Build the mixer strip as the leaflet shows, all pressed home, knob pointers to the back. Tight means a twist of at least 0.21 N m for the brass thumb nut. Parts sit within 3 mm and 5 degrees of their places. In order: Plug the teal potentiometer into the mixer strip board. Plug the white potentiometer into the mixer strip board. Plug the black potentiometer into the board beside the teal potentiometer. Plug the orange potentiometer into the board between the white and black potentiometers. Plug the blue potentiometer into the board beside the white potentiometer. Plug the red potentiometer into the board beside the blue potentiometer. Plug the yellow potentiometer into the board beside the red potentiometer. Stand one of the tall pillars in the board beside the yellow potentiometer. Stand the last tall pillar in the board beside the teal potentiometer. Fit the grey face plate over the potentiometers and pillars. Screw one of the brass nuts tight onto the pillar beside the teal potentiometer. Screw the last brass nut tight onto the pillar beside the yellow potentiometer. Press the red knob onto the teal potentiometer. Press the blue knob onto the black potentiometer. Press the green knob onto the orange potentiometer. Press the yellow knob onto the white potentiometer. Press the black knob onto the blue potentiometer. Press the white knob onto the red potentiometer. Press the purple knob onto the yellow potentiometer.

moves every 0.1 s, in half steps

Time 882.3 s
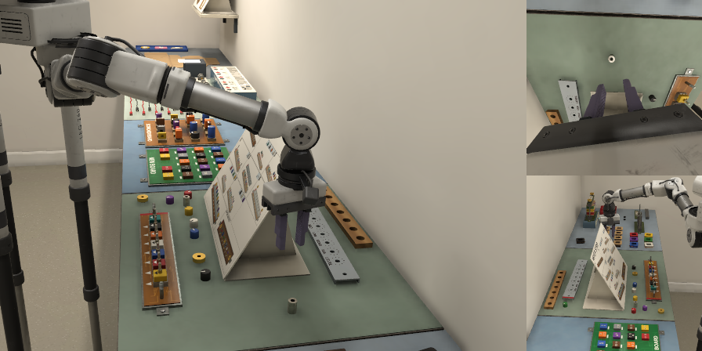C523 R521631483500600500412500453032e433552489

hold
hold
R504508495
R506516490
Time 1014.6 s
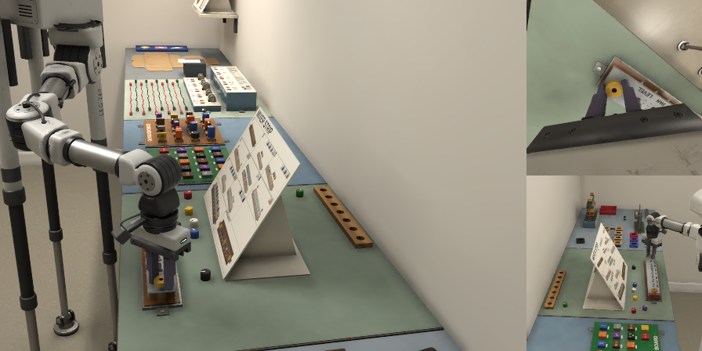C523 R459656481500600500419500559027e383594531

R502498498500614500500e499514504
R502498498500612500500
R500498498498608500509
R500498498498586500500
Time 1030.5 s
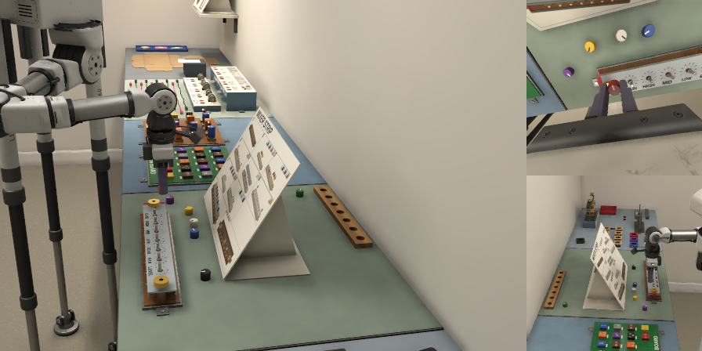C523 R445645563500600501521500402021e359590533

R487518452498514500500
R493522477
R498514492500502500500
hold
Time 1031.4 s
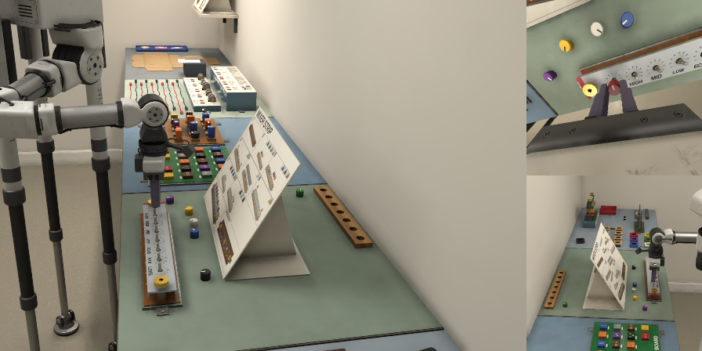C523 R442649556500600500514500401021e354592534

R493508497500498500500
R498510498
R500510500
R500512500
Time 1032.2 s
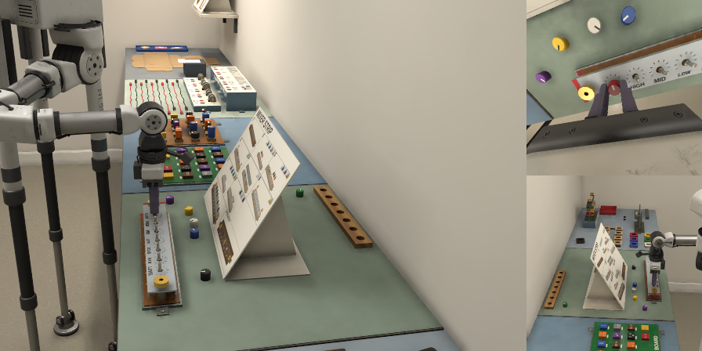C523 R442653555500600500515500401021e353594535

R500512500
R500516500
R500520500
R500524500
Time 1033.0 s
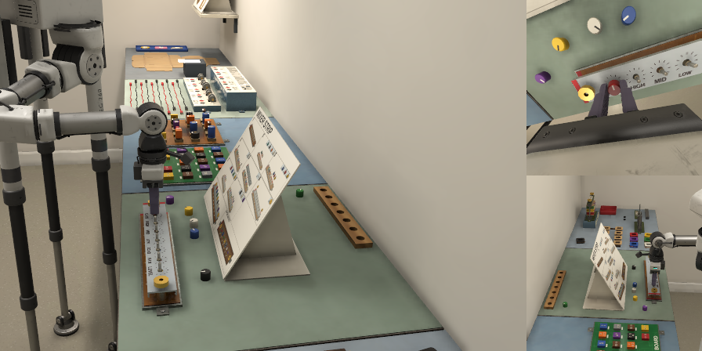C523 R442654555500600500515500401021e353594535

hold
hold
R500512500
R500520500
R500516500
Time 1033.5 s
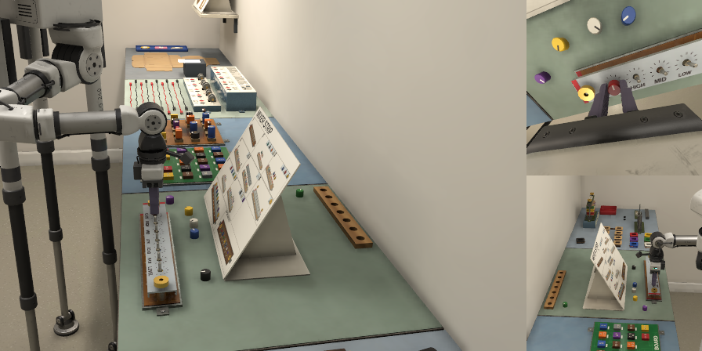C523 R442654555501600499515499401021e353594535

R500510500
R500508500
hold
hold
R500504500
R500502500
R500500500
hold
hold
R500498500
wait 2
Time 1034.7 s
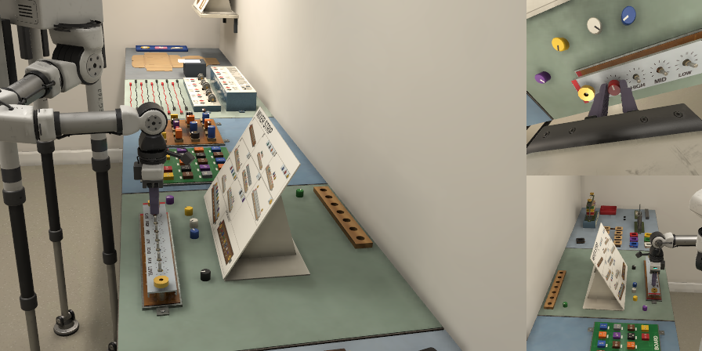C523 R442654555500600500515500401021e353594535

R500498500500500500510
hold
hold
hold
R500498500
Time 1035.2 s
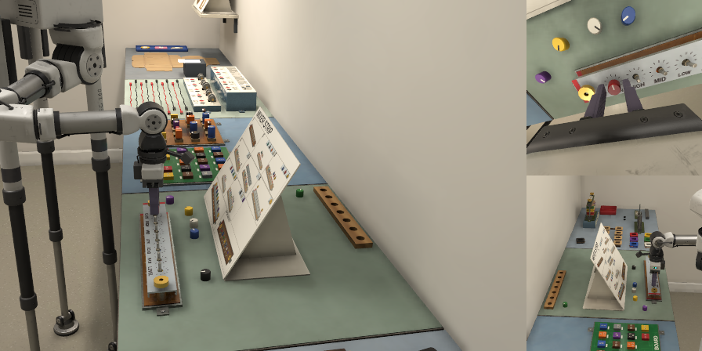C523 R442653555500600500515500401031e353594535

hold
R500490500
R500470500
R512458497500500500505
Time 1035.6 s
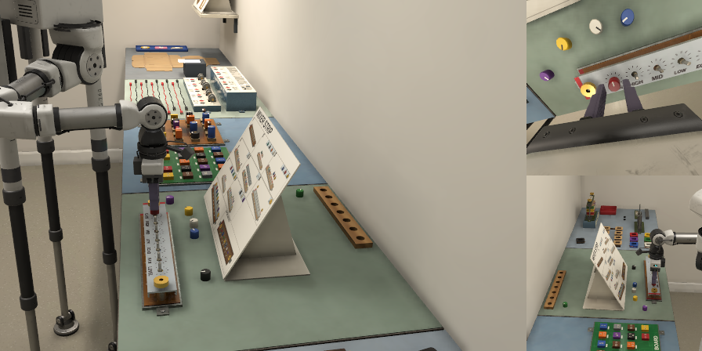C523 R442649555500600500515500401031e353592535

R534462488
R552486485
R558518483
R548542485e550526495
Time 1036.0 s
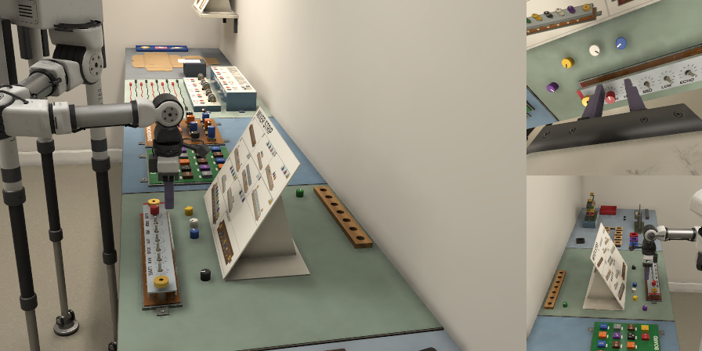C523 R453648552500600500515500401036e363590532

R529554492
R514552497500500500500
R506540499
R500522500
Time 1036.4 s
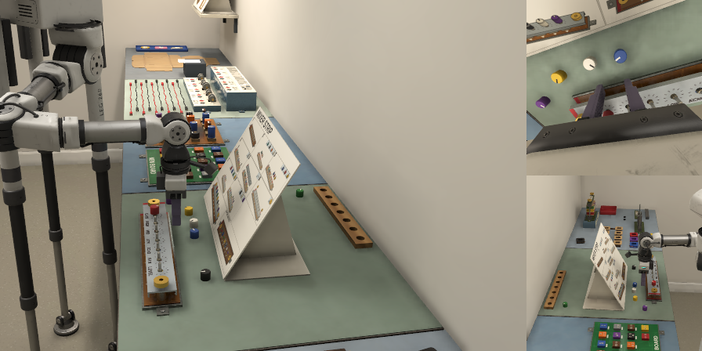C523 R456658551499600500515500401036e367596532

R500508500
hold
R500500500
hold
R513502495500516500500
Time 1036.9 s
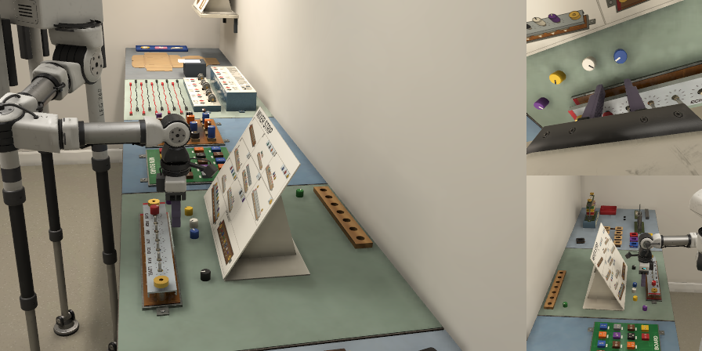C523 R456659551500600500513500401036e367596532

R538502488500544500500
R552506485500562500500
R550510485500568500500
R534516488500554500500
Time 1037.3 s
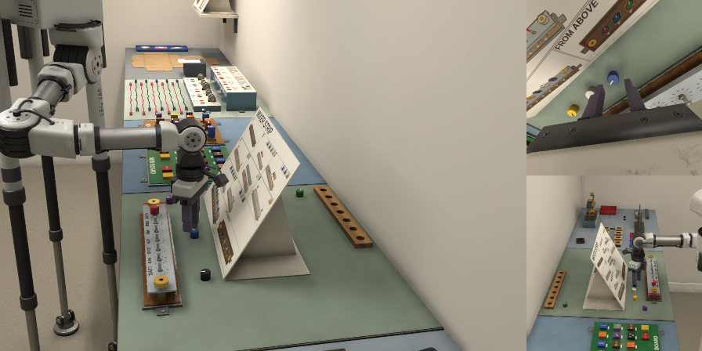C523 R466660548500600500469500405036e376599532

R515526495500528500500
R504528499e503522505
R500520500
R500512500500498500464
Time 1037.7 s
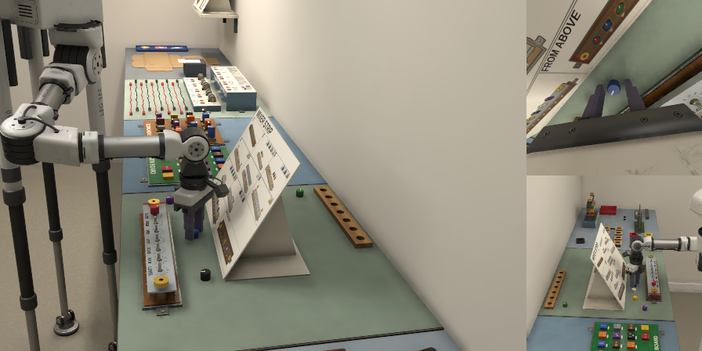C523 R467665548500600501463500407036e377603533

hold
hold
hold
hold
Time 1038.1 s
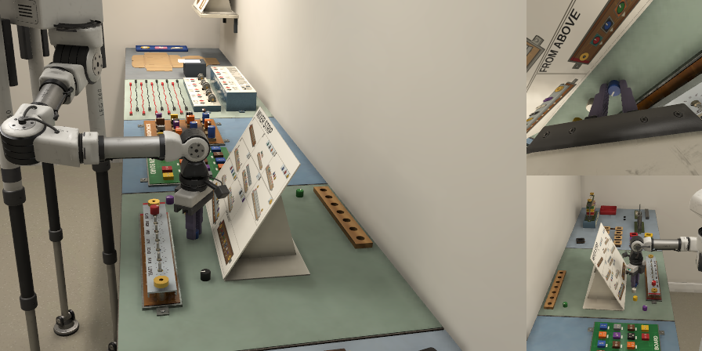C523 R467666548500600501463500407021e377603533

hold
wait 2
R500474500
R500448500500502500500
R498432500500514500500
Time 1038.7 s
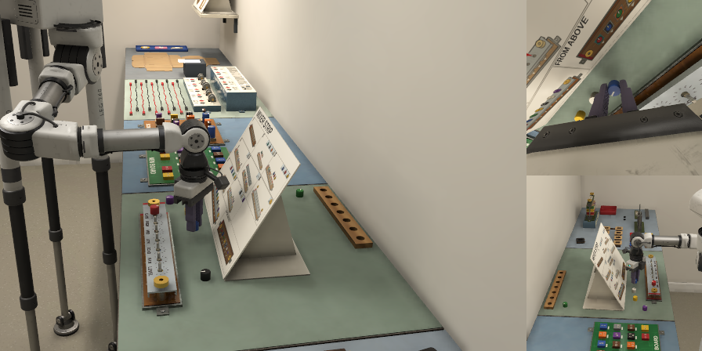C523 R467658548500600501462500408021e377600532

R498430498500530500500
R491442498500552500500
R485460497500568500500
R477472497500576502500e480506502
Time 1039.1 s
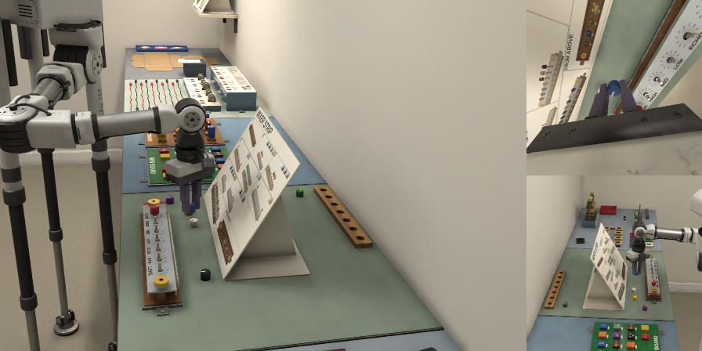C523 R464647548500600500428501431021e376596531

R471480496500578502500
R467488497500578500500
R464494495500576500500e462490502
R464496495500576502500e463476500
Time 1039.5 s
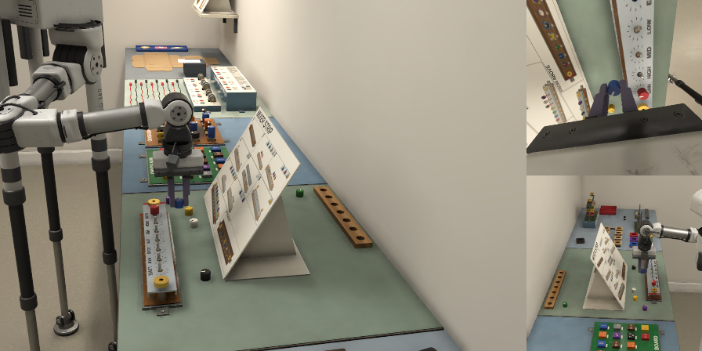C523 R457645547501600500402501482021e369597532

R462498496500576502500
R462500496500578500500
R462502496500578500500
R462506496500576502500
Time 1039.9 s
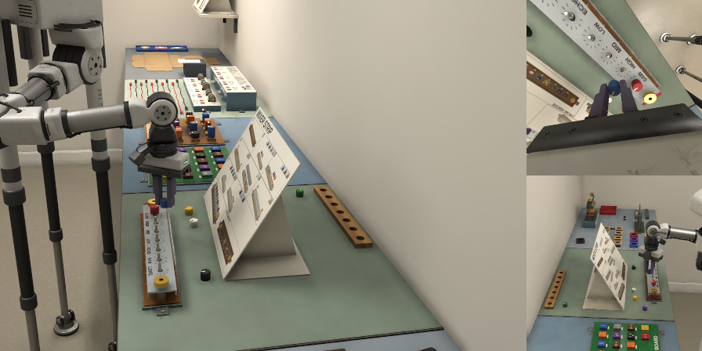C523 R449645546501600500408500538021e360596533

R462512496500570502500
R473518498500550502500
R485522499500528500500
R496516499
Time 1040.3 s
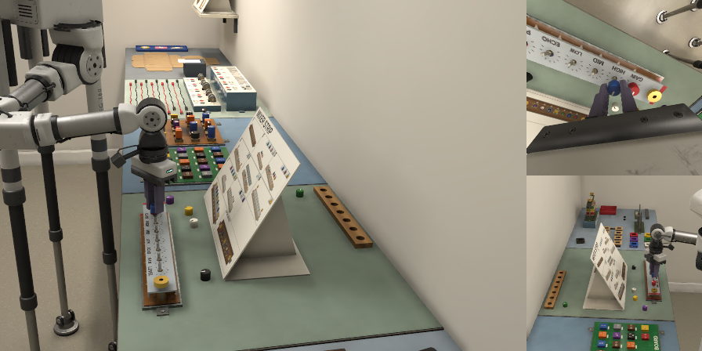C523 R444649545500600500425500566021e354600536

hold
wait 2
R500502500
R500506502
R500510502
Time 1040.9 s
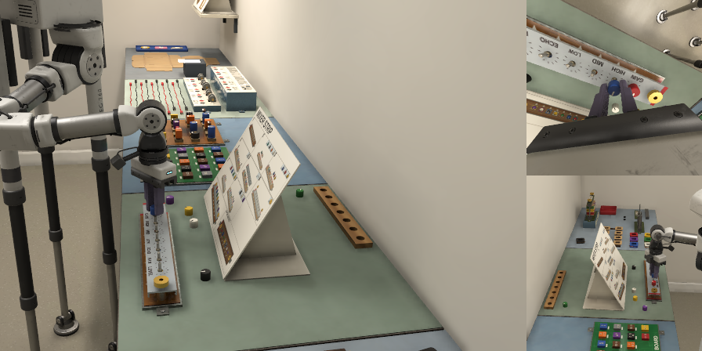C523 R444650545500600500424500566021e354600536

R502512500
R500512500
R500512502
R500512500
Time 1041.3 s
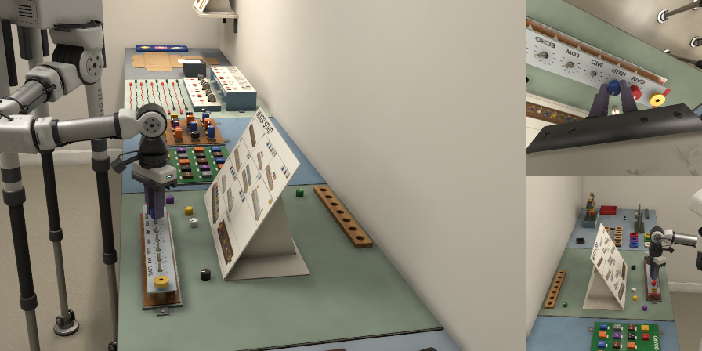C523 R444652545500600500424500566021e354601536

R500512502
R500510502
R500512502
R500512502
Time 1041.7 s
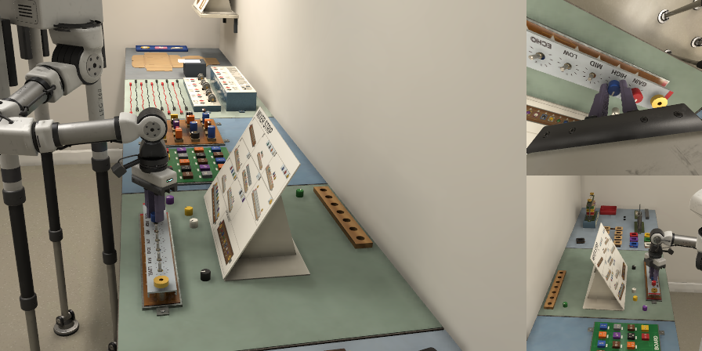C523 R444654545500600500424500566021e354602537

R500516502
R500520502
R500524502
R500502500
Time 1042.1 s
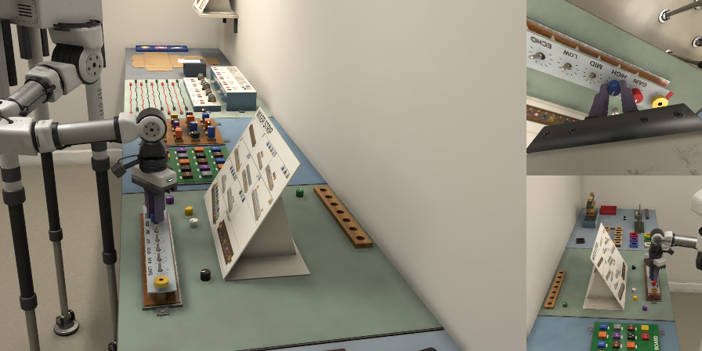C523 R444654545501600500424501566021e354602537

hold
hold
hold
hold
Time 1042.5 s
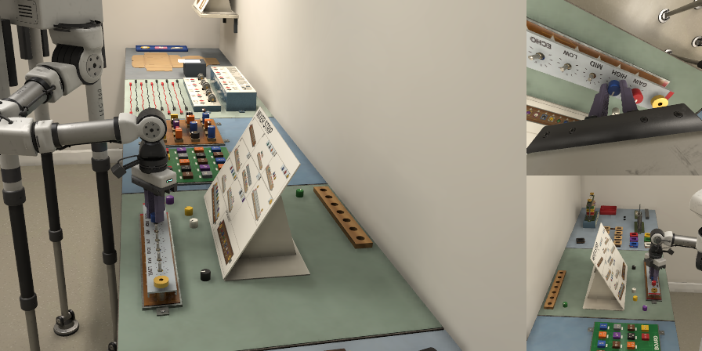C523 R444654545500600500425500566021e353602537

hold
R500512502
R500520502
R500516502
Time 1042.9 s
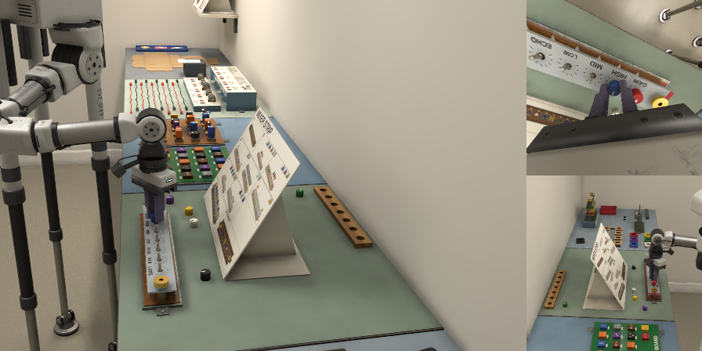C523 R444654545501600500425501566021e353602537

R500510502
R500508502
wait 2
R500504502
R500502502
R500500502
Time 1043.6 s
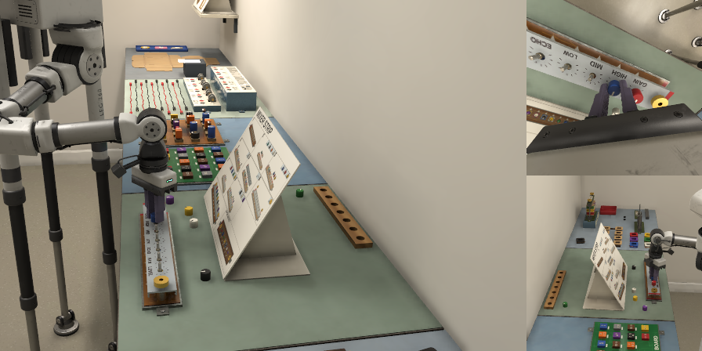C523 R444654545500600500425500566021e354602537

hold
hold
R500498502
hold
hold
R500498502500500502510
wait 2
R500498502502500500500
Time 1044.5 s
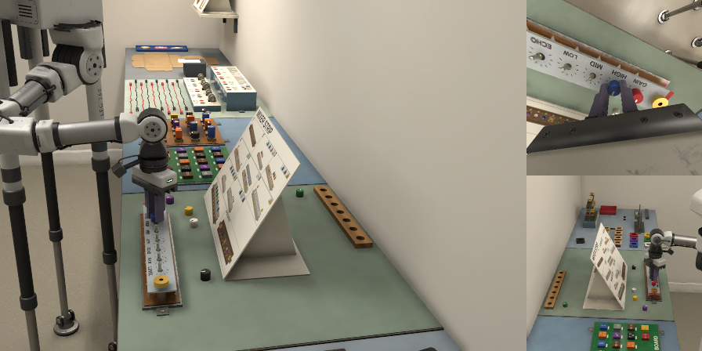C523 R444654545500600500425500566021e354602536

hold
R500498500
R500490500
R500472500
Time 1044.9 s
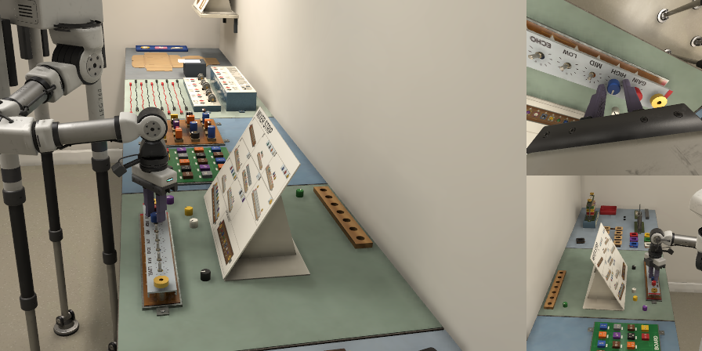C523 R444653546500600500425500566031e354601536

R507458505500498500500
R521452512500494500500
R535462519500488500500
R544482525500484502500
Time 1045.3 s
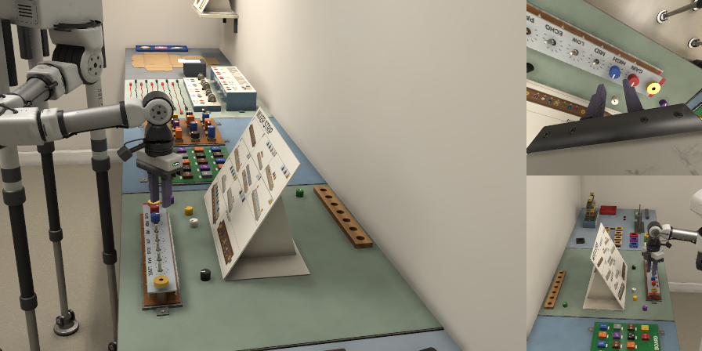C523 R448644548500600500422500562031e359597534

R542496524500484502500
R533500519500488500500
R519502512
hold
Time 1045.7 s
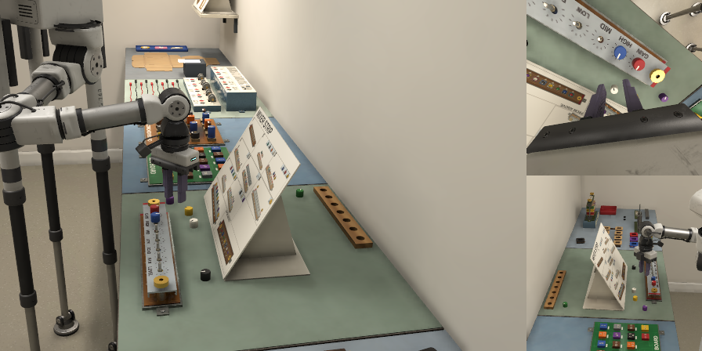C523 R455644552499600500417499555031e368596532

hold
R500500500
hold
B501498503
B503492510
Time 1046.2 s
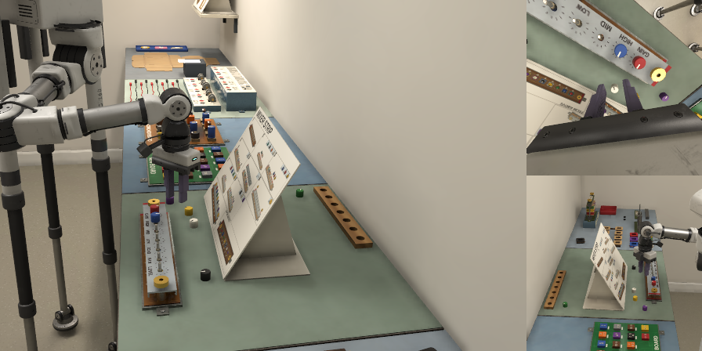C523 R456644553500600500416499555031e368596532

B507483521
B511475531
B514469538
B516465543
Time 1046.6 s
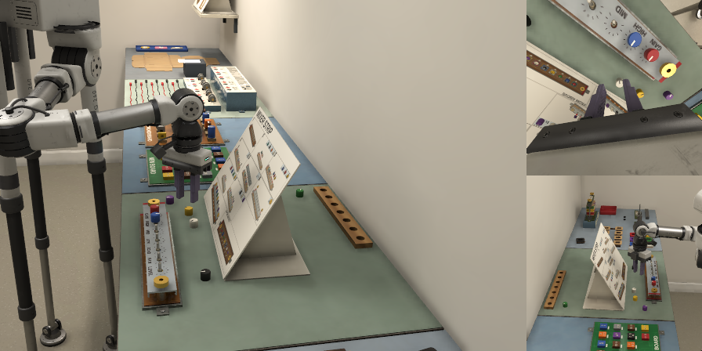C523 R463644553499600500411499546031e377596525

B517464544
B516466543
B513470538
B510476530
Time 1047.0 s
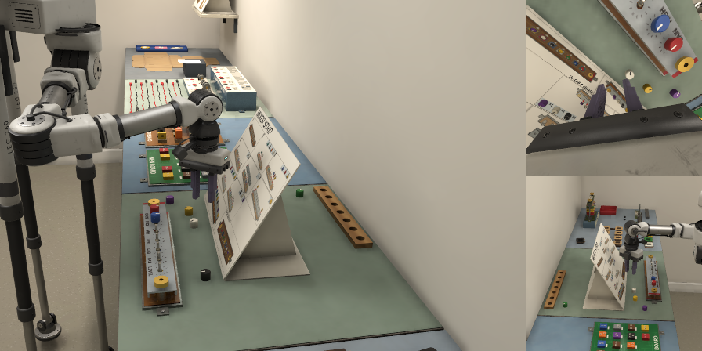C523 R473644555499600500406499535031e391596516

B507484520
B504492510
hold
hold
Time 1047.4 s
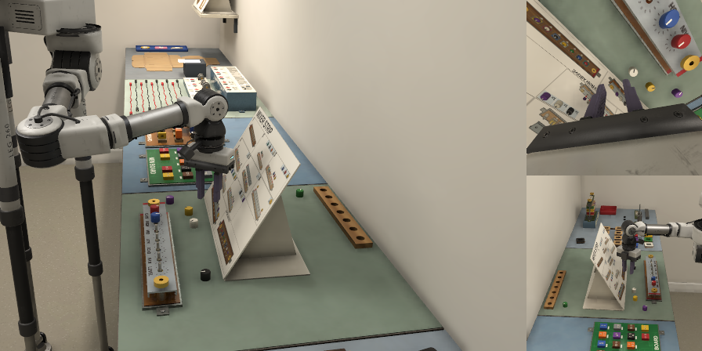C523 R475644555499600500405499533031e395596513

hold
hold
hold
R500474500e502476496
R500444500500500500505e502436490
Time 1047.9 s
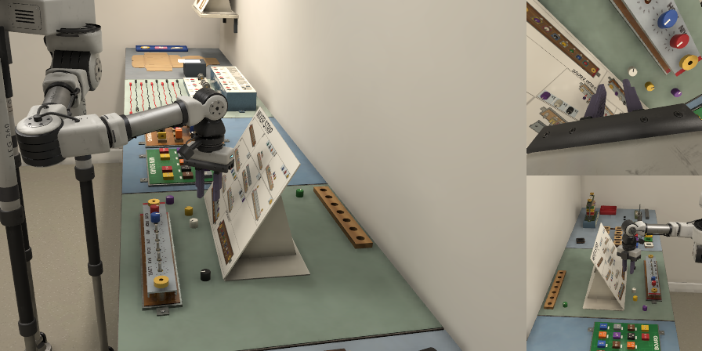C523 R475642555499600500406499533031e395594513

R500412500500498500500e504416490
R498392498500494500500
R500380498500476502500e504398500
R500380498500456502500e498380506
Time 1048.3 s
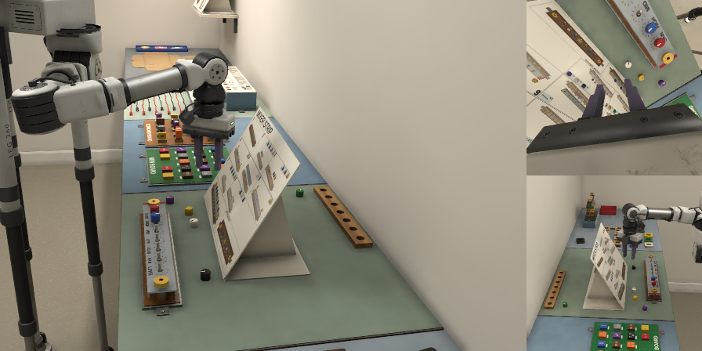C523 R475620555499600500403499525036e396575512

R502392502500438500500e498394512
R504408504500428500500e501420514
R514426511500424500500e518450513
R525440517502424500500e527452517
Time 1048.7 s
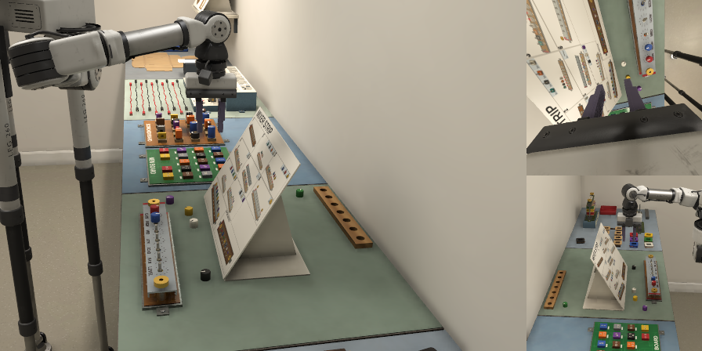C523 R476599556500600500403500475036e397557515

R537456525502424502500e543464518
R545468534500424500500
R550482540500422500500
R552492540500422500500
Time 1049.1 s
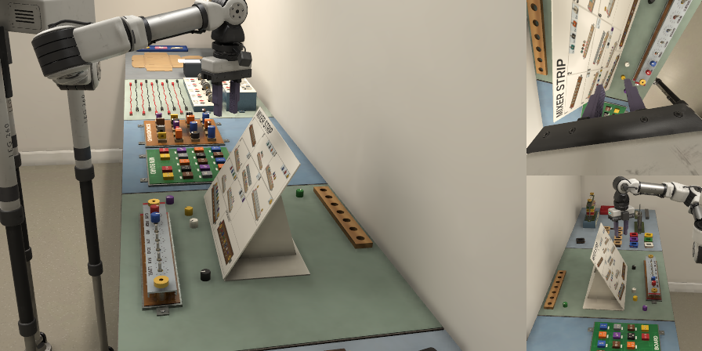C523 R485591563499600500433499426036e409553518

R552498542500424500500e559486524
R552500542500424500500e555484526
R554498542500424498500
R554502540502424498500
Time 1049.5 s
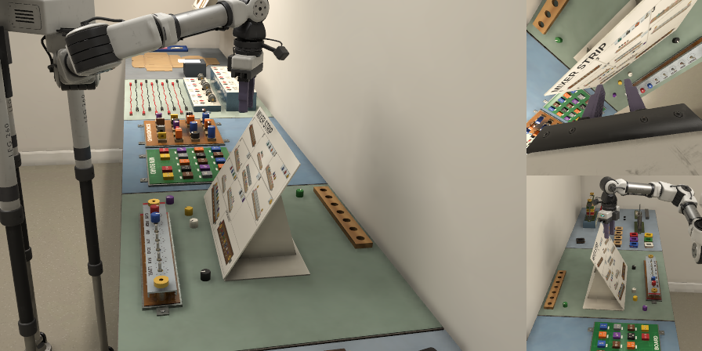C523 R497591573500600499484499401036e423552524

R554502542502424500500
R552500542500424500500e557498534
R552500542500424500500e549484538
R552500542500422498500
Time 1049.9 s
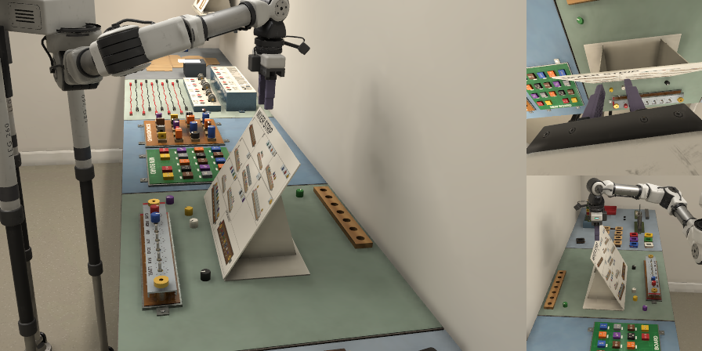C523 R508591582499600500539500408036e436552531

R554500542500422498500
R554500542500424500500
R554500542500424500500
R552500542500424500500
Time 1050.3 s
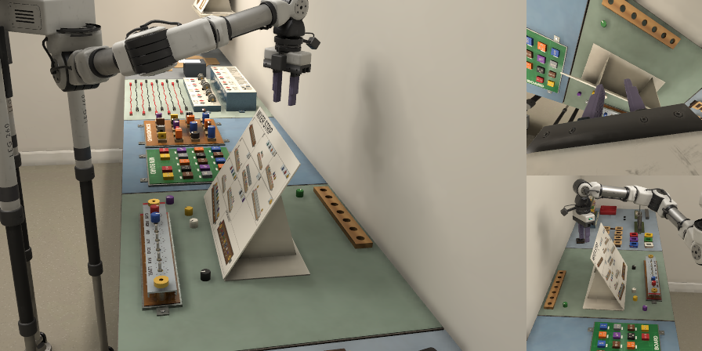C523 R520591591500600499583500445036e448554541

R552502542502424500500
R554504542502422500500
R552510540500422498500
R549520538500424498500
